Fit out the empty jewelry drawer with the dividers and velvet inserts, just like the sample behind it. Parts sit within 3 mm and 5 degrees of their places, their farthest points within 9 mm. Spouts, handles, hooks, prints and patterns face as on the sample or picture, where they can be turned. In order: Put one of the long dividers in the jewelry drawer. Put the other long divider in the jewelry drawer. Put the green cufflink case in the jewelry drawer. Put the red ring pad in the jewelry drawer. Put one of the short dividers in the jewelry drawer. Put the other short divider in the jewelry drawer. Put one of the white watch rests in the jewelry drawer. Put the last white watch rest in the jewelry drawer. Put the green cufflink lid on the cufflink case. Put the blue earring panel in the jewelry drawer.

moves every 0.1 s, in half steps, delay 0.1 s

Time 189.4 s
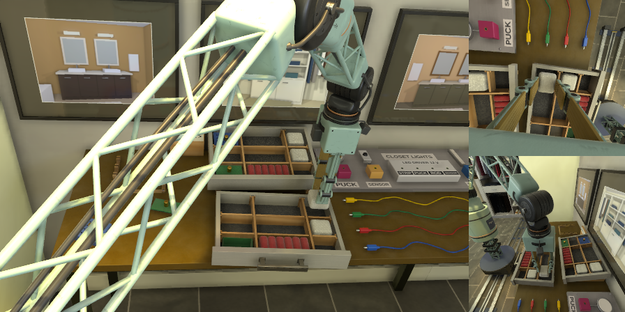C535 R576689479499600499502499400046e521539399

hold
hold
hold
R500510500
R500520500
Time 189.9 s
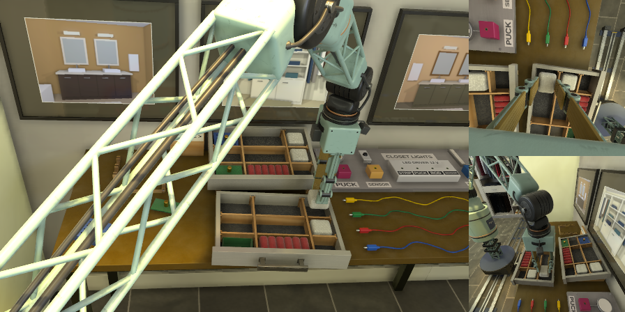C535 R576689479500600500502500400046e521539399

R500528500
R500528500
R500530500
R500530500
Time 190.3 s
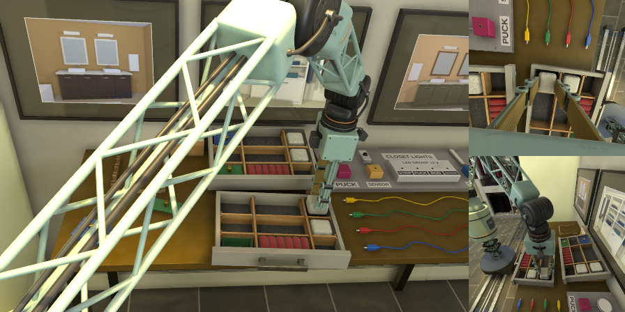C535 R576695479499600500502500400046e522542400

R500524500
R500514500
R500506500
hold
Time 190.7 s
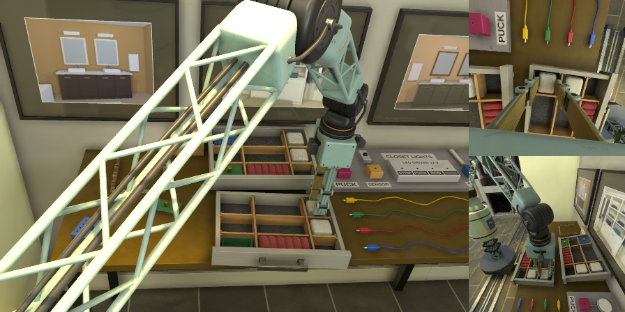C535 R576700479500600500502500400046e523545401

hold
hold
R500500500500500500510
hold
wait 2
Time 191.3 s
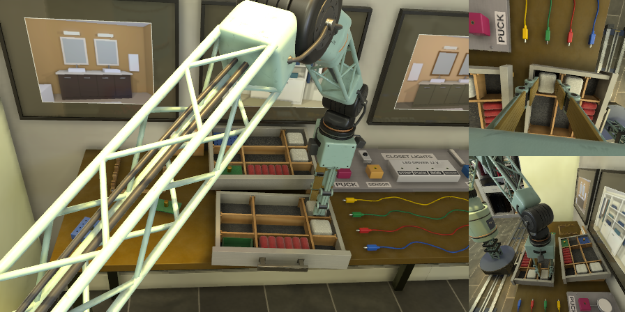C535 R576700479500600500502500400050e523545401

hold
hold
R500490500
R500474500
R491454501500496500500
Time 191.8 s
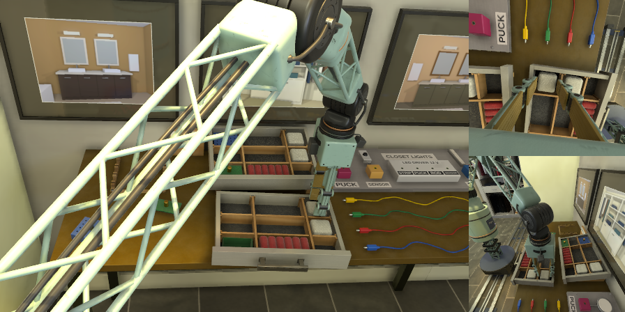C535 R576699479500600500502500400056e523545401

R477440501500492500500
R451444501500484500500
R422464502499472502500
R405486502497466501500
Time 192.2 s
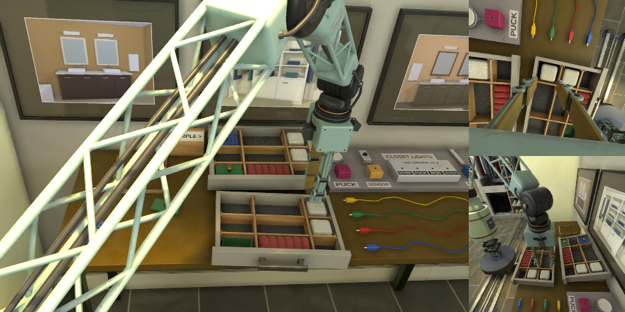C535 R568687480500600501512501401056e518535399

R396496502497464501500
R394496503497462501500
R394500503497462501500
R394500503499462502500
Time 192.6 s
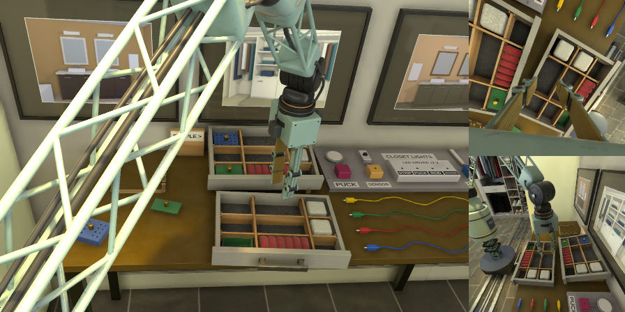C535 R545686480500600500539500408056e505526400

R394500501499462502500
R394500501499464502500
R394500501497464503500
R394500501497462503500
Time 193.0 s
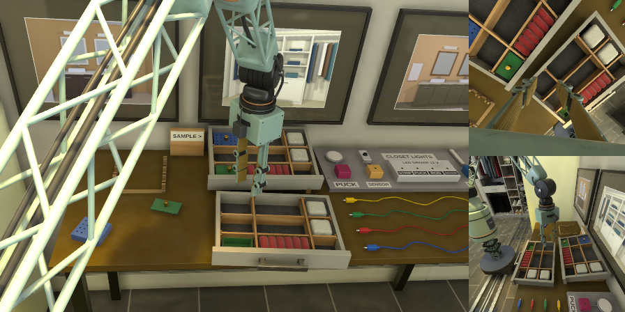C535 R522686481501600500564500423056e491520402

R394500503499462502500
R394500501499462502500
R396500502499464504500
R396502504499464504500
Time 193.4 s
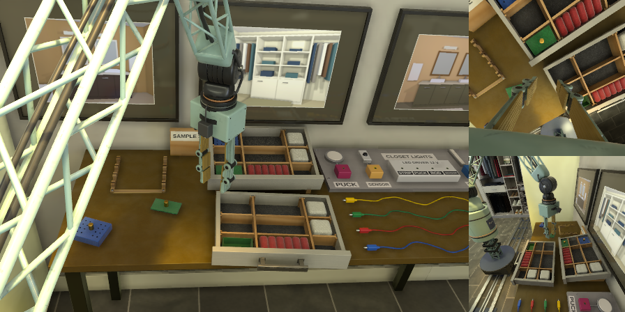C535 R499686481502600500583499445056e477515404

R396502502499464502500
R400508503499466502500
R407520501499468504500
R426530501499474504500
